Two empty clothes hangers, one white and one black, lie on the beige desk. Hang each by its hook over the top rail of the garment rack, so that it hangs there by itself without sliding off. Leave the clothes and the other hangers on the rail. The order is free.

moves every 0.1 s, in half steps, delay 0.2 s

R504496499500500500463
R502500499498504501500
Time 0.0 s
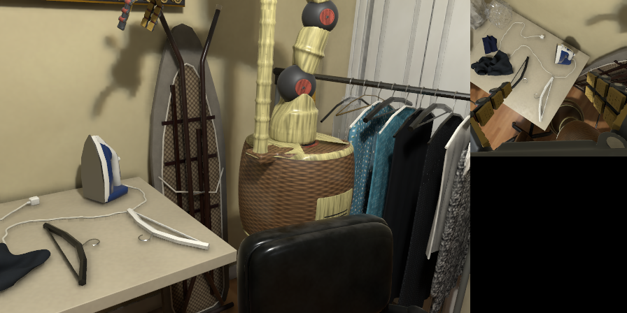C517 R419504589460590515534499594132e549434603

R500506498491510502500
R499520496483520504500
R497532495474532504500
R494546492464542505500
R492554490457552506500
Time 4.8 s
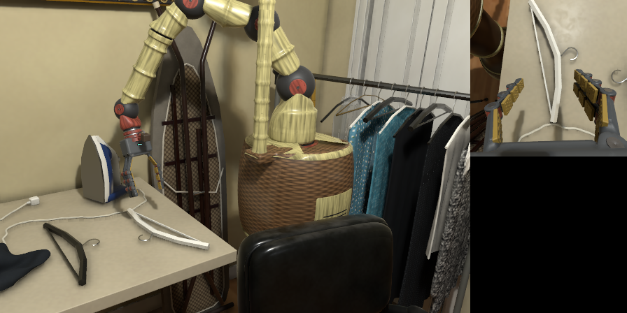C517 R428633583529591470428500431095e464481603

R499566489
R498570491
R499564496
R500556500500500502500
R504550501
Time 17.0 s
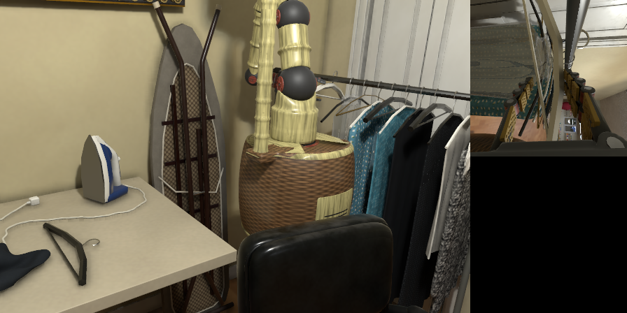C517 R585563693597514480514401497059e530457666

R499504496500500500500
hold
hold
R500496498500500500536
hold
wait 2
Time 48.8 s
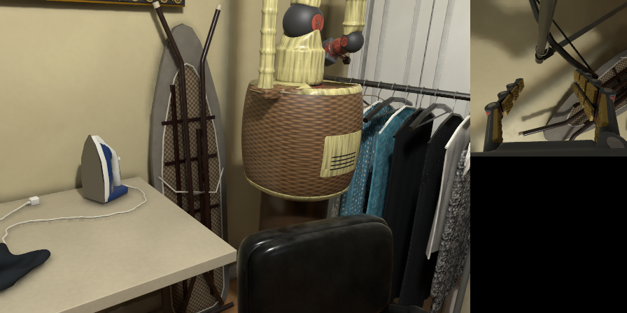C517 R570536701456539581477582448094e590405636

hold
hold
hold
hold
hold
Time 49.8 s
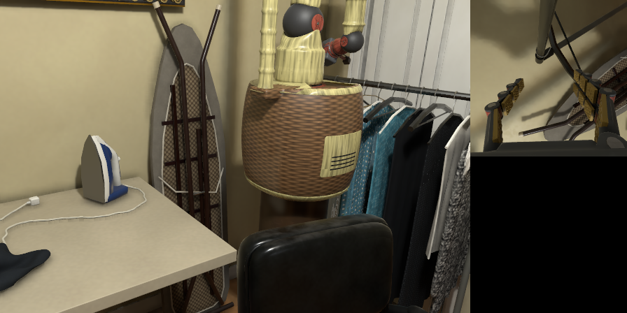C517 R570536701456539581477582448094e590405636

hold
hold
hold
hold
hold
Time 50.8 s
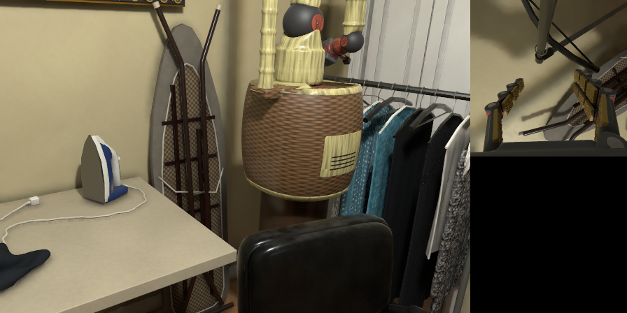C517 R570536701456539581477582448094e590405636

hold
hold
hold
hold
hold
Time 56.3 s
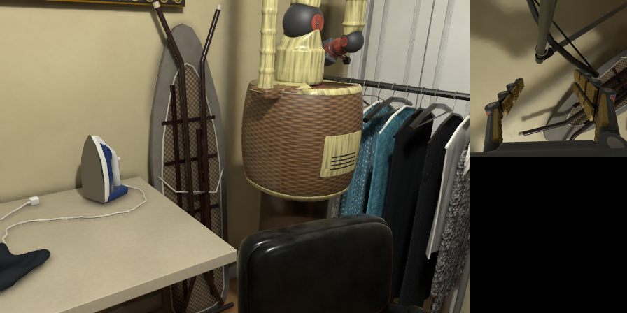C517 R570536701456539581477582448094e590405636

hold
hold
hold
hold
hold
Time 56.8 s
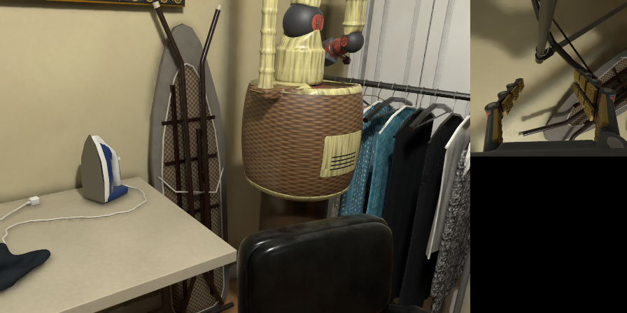C517 R570536701456539581477582448094e590405636

hold
hold
hold
hold
hold
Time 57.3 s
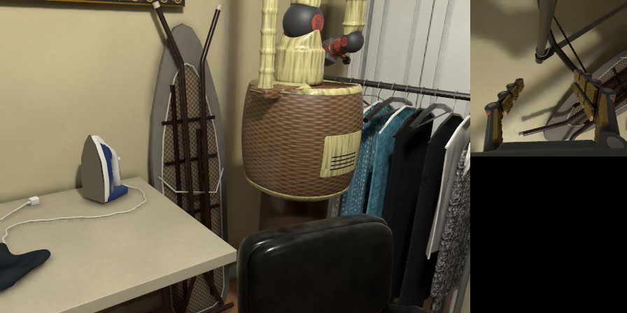C517 R570536701456539581477582448094e590405636

hold
hold
hold
hold
hold
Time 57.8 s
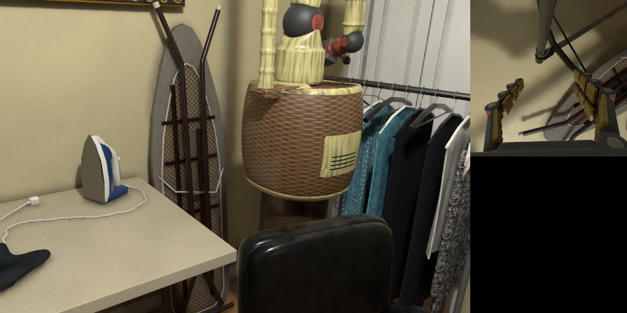C517 R570536701456539581477582448094e590405636

hold
hold
hold
hold
hold
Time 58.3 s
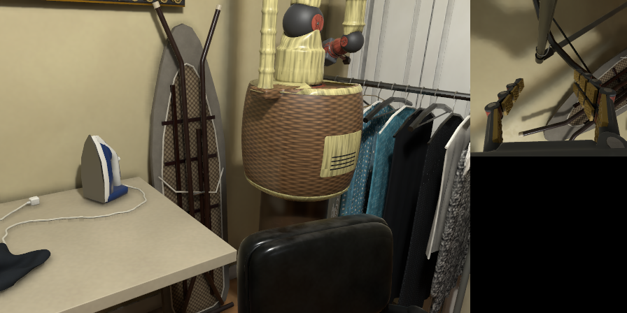C517 R570536701456539581477582448094e590405636

hold
hold
hold
hold
hold
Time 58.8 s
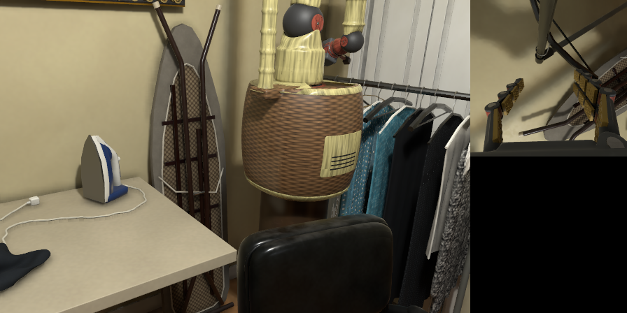C517 R570536701456539581477582448094e590405636

hold
hold
hold
hold
hold
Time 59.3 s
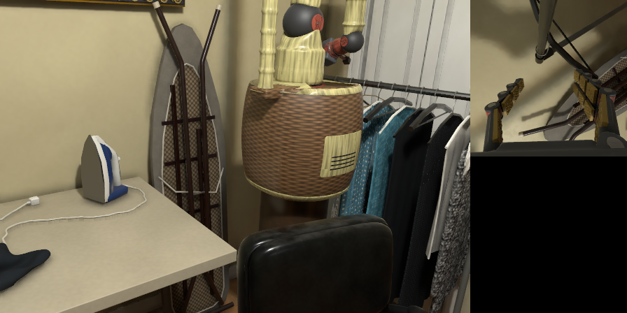C517 R570536701456539581477582448094e590405636

hold
hold
hold
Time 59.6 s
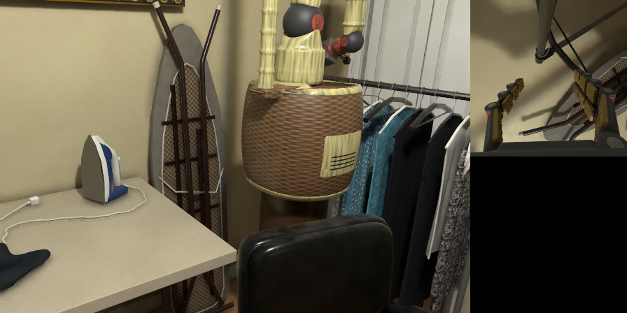C517 R570536701456539581477582448094e590405636

hold
hold
hold
hold
hold
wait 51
done
